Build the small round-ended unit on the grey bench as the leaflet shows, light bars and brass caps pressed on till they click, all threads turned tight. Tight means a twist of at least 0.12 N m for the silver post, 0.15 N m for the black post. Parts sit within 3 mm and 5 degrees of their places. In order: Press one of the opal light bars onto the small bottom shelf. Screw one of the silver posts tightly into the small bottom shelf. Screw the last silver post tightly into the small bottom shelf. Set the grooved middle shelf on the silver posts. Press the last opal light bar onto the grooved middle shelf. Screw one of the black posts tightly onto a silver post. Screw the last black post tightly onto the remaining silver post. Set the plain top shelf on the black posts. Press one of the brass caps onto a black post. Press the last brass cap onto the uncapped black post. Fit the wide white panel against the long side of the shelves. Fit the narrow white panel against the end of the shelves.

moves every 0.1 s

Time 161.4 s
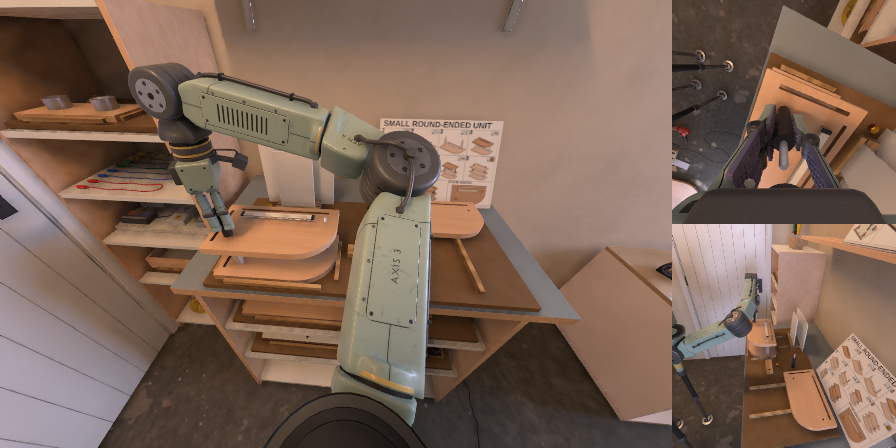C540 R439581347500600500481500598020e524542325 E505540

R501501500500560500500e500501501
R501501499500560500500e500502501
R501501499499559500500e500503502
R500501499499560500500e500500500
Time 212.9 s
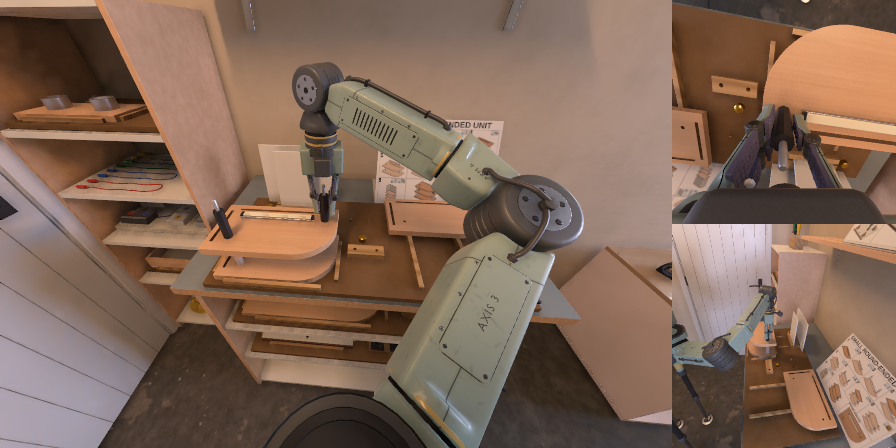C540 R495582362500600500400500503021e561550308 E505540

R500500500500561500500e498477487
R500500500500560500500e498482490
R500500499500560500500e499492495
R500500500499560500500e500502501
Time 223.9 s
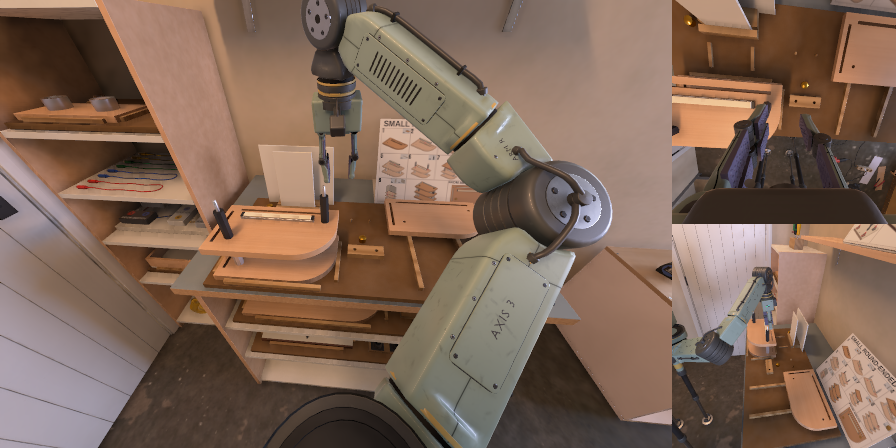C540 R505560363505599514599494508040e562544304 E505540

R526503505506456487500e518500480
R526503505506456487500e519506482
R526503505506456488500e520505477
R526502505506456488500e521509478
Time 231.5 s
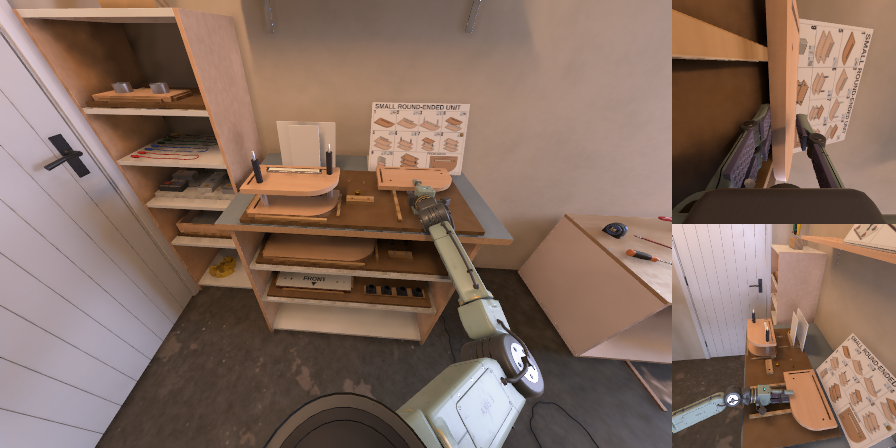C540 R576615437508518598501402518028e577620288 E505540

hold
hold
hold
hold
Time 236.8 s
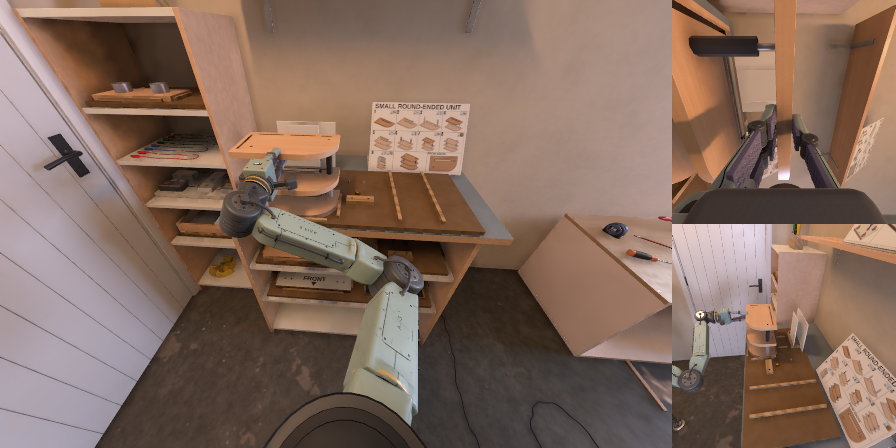C540 R461568397508496600500400496018e536612327 E505540

R500504499
R500504500
R500503500
R500503500
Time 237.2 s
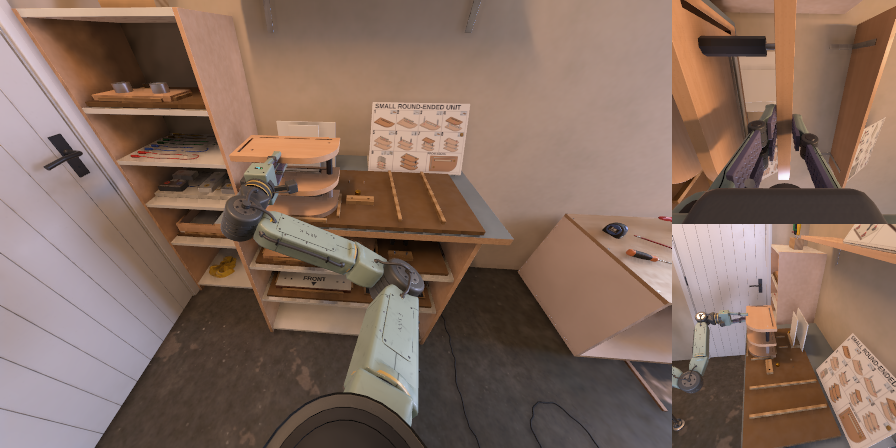C540 R461571397508496600500400496018e536613327 E505540

R500504500
R501504500
R500503499
R500502499
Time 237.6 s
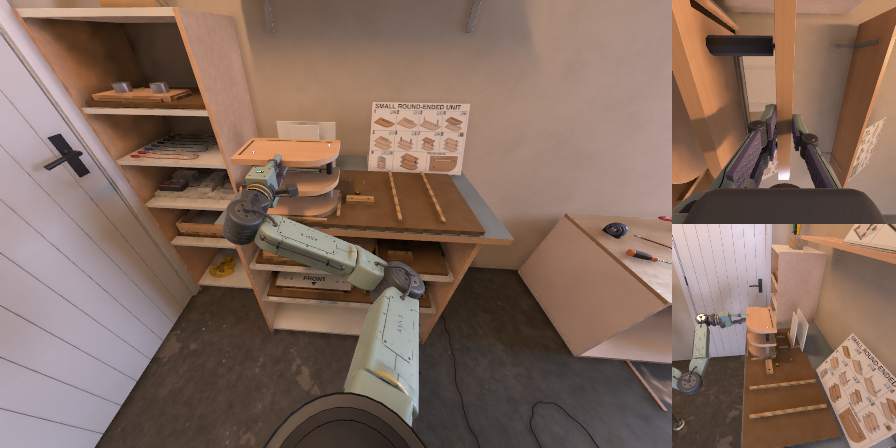C540 R461573397508496600500400496018e537615326 E505540

R500501500
R500500500
hold
hold
R500500500500500501518
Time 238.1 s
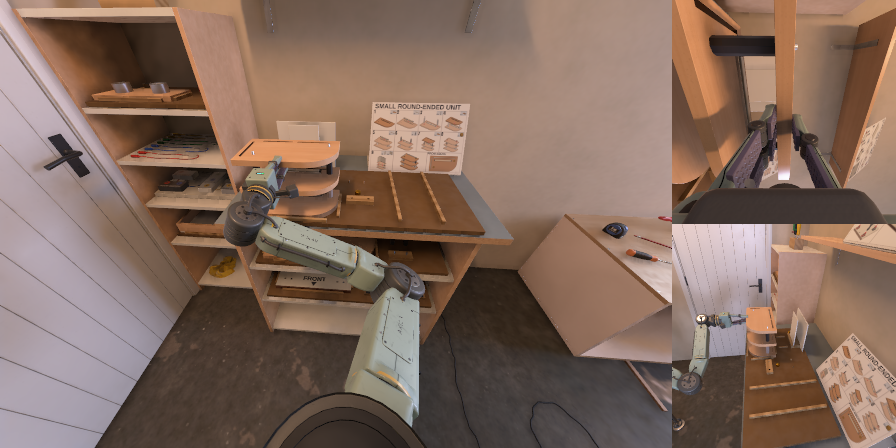C540 R461573397508496600500400496018e537615326 E505540

hold
hold
hold
hold
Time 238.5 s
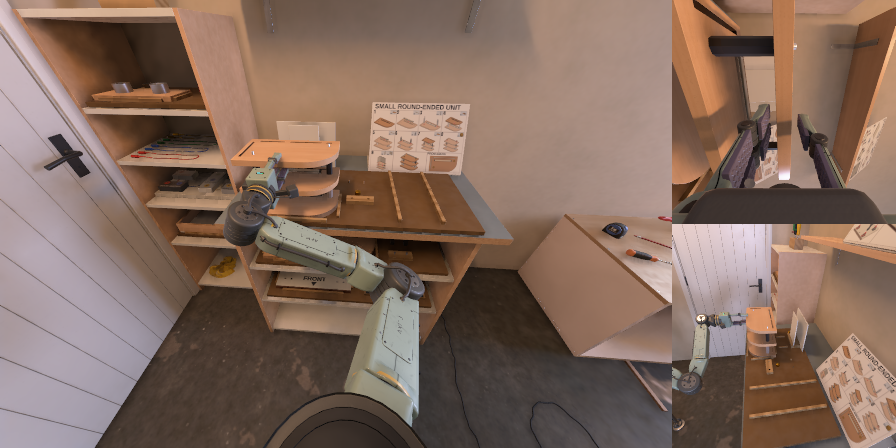C540 R461573397508496600501400496035e537615326 E505540

hold
hold
hold
Re505488502
Re511474504
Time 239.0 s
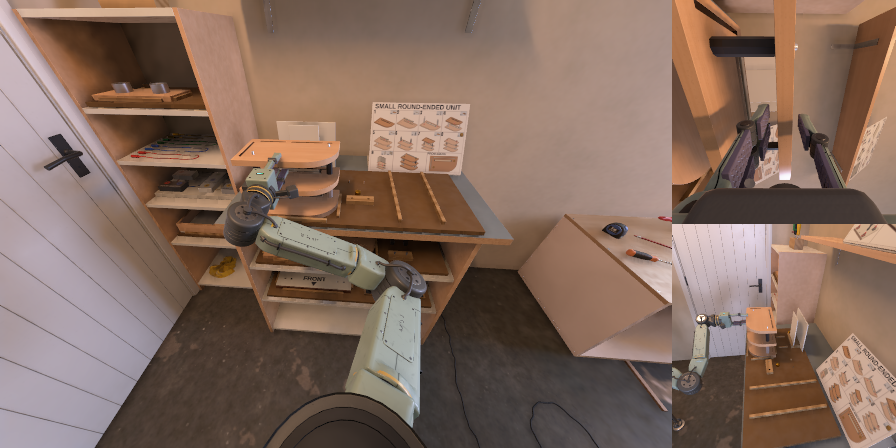C540 R461573397508496600501400496036e537614326 E505540

Re514463505
R500500500e513462504
Re510461503
Re511461501
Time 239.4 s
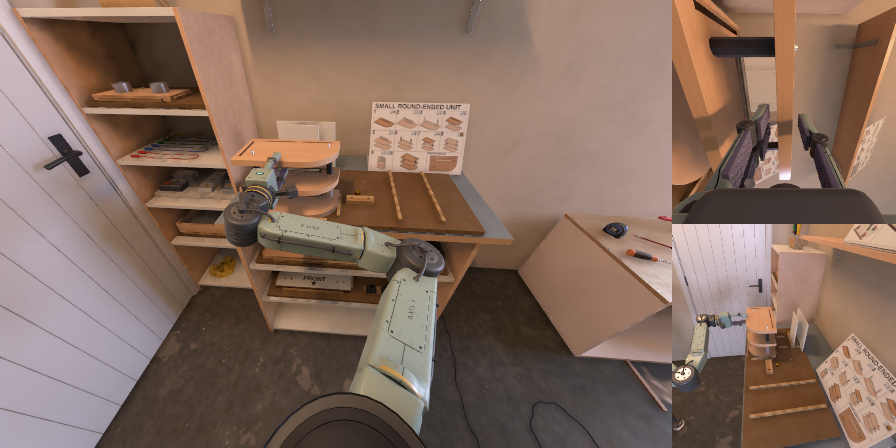C540 R461573397508496600501400496036e543598328 E505540

Re508461500
Re505461500
Re504460498
hold
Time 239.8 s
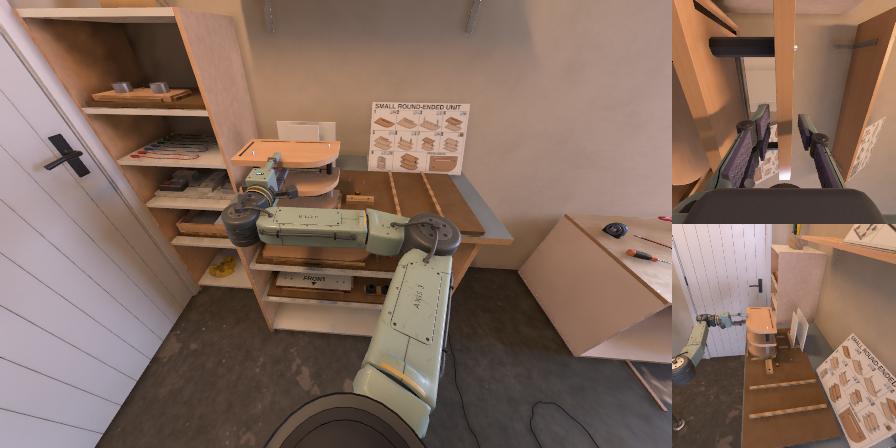C540 R461573398508495600501400495036e546581328 E505540

hold
hold
hold
R499500492
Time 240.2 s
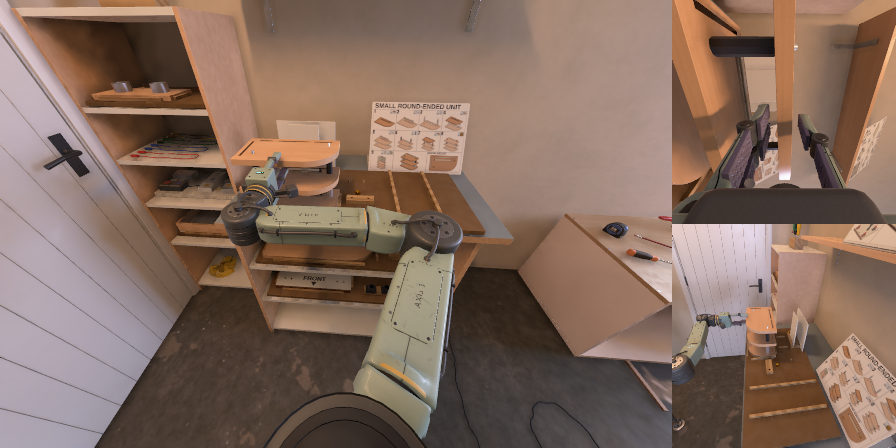C540 R461573397508496600501400496036e546579327 E505540

R499500484e499497500
R500499477499500500500e501494499
R503498474497500500500
R511495475491500500500
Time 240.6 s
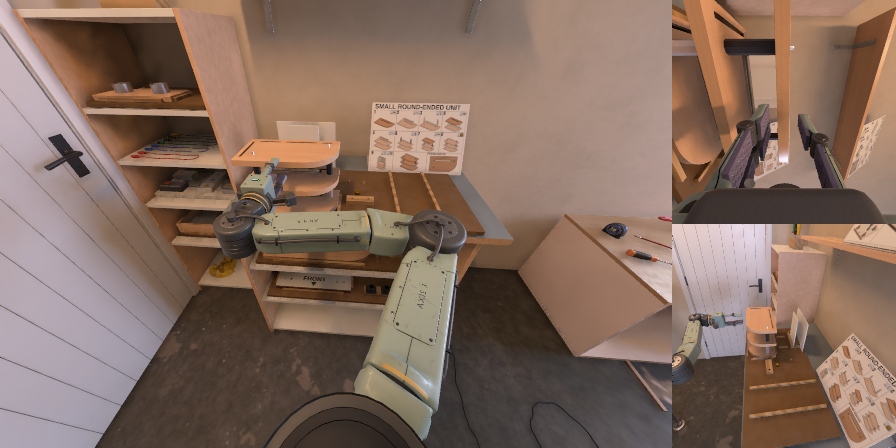C540 R462573387508500600501400500036e547578327 E505540

R521492480485500501500
R531489483481501501500
R536488483478500501500
R540487482476500502500e526487479
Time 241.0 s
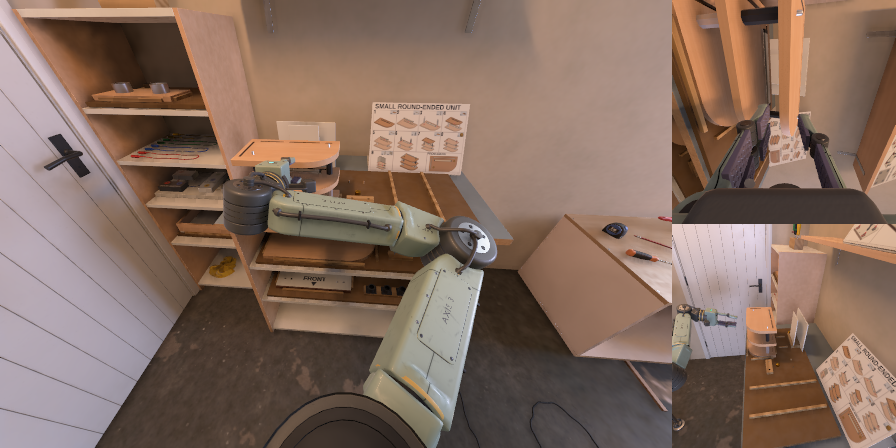C540 R475568379507529596502404529036e556577321 E505540

R542487480475500502500e532470470
R546487478477500502500e536459458
R549489476479500502500e538460448
R550492475481500501500e534473449
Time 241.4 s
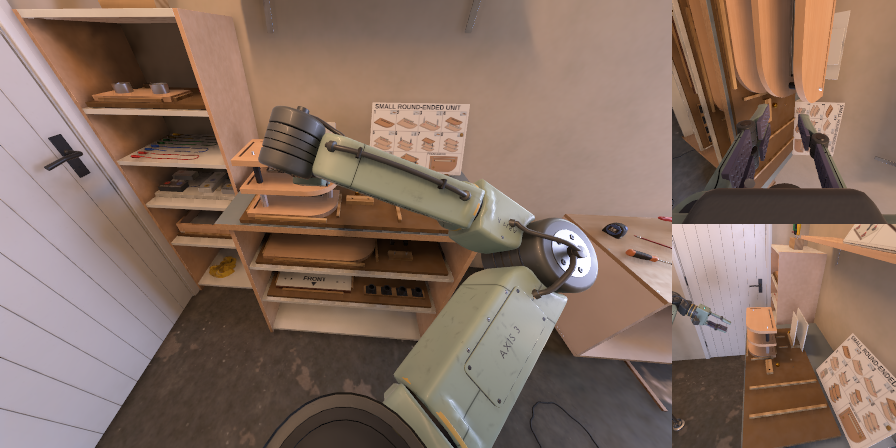C540 R495563370506558581504418558036e571563304 E505540

R548494476483500501500e528485454
R539496481487500501500e521490461
R527497487491500501500e513494474
R513499494
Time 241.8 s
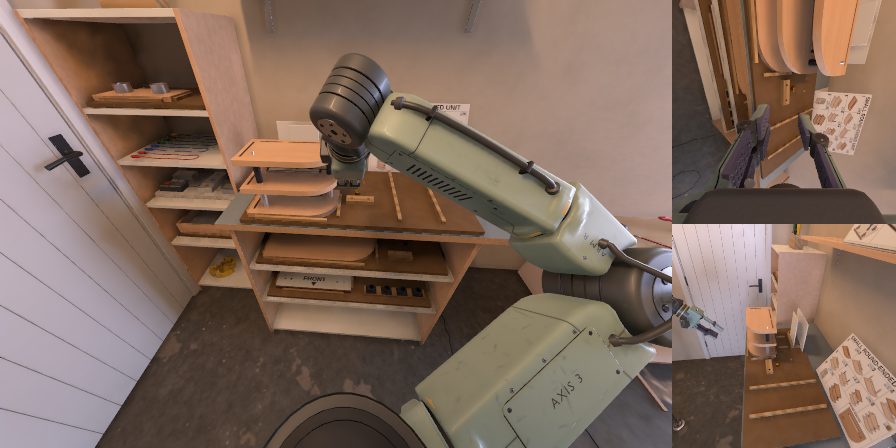C540 R510561362505571571505429570036e581559288 E505540

hold
R501501501
hold
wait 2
B503500500
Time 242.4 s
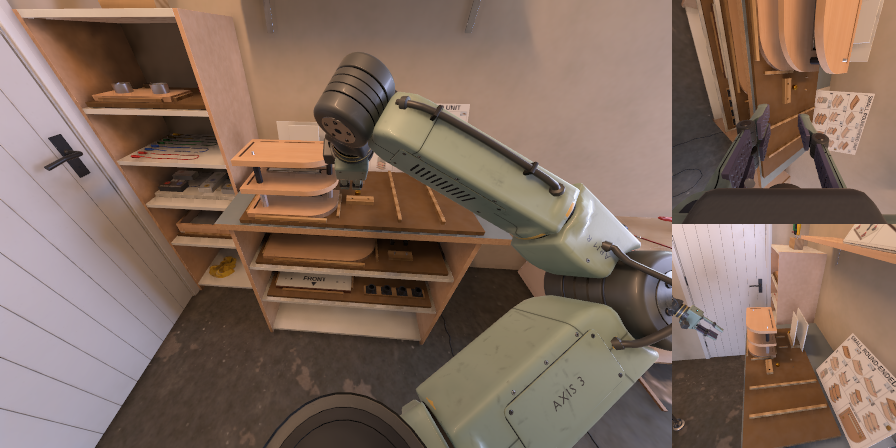C540 R510562362505571570505429571036e581559287 E505540

B510500500
B521500500
B532501500
B542501500
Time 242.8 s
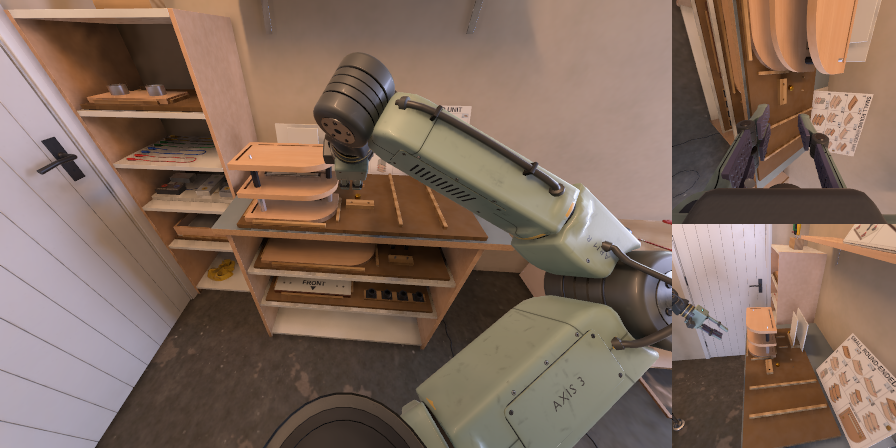C540 R510561362505571571505429570036e581559290 E505540

B550501500
B557501500
B563501500
B567501500
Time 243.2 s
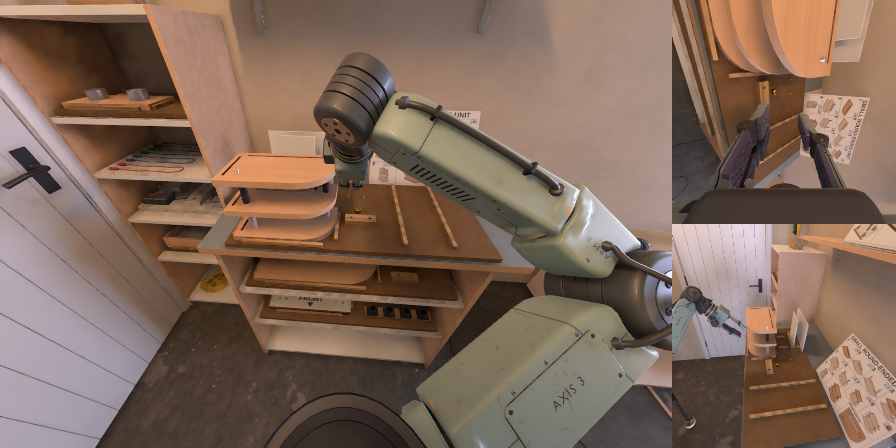C540 R510562362505571571505429570036e581559287 E505540

B568501501
B567501501
B565501500
R500500500 B560501500
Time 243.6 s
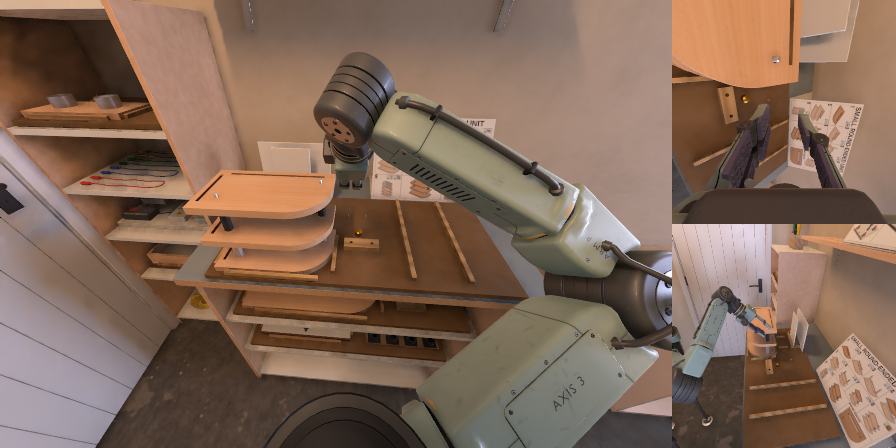C540 R510562362505571570505429571036e581559287 E505540

B554501500
B548501500
B540501500
B530501500
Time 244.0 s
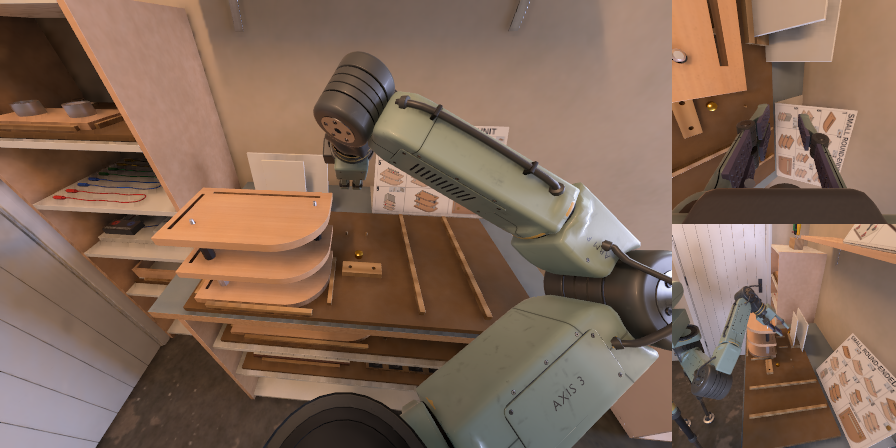C540 R510562362505571570505429571036e581559287 E505540

B519500500
hold
hold
hold
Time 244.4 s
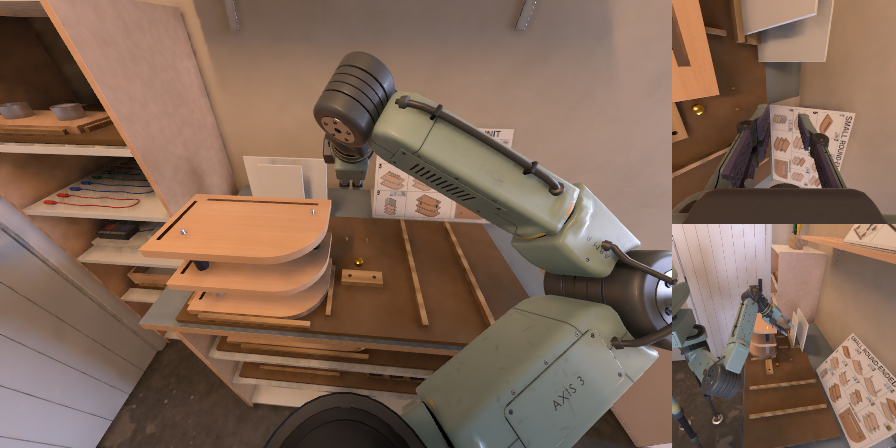C540 R510562362505571570505429571036e581559287 E505540

hold
hold
hold
hold
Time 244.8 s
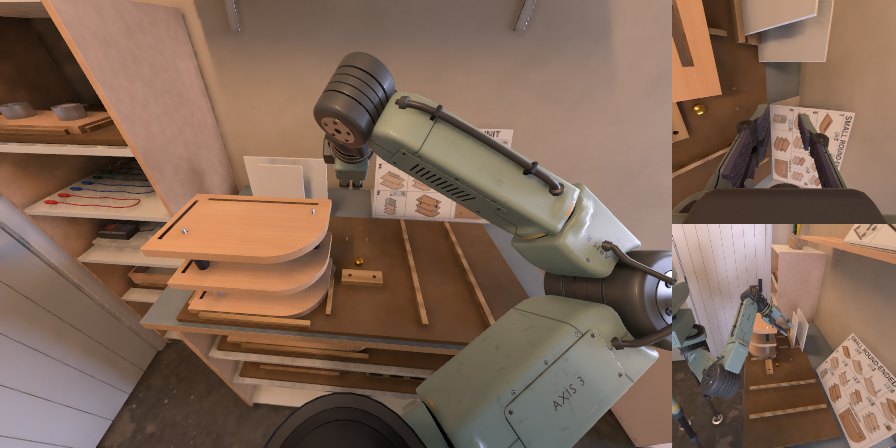C540 R510562362505571570505429571036e581559287 E505540

R487500502497509504497
R472501505493518508500
R457501508489526512500
R449501509488532515500e445460543
